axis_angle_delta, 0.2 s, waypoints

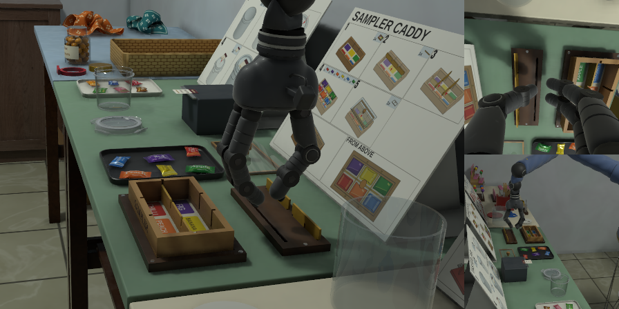R 802 -203 68, -3 0 -100, -95 -31 3, 14, tips 0 -19 176, 15 17 178, -15 18 178. Camera 735 -1021 390, 2 95 -32, 100 0 6

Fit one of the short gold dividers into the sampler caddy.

position: 5.5 0.1 -1.5; rotation: 0.06 -1.00 -0.06 0.9; gripper: 1.4; thumb: 0.0 0.0 0.0; index: 0.0 -0.1 0.0; middle: 0.0 0.0 0.0
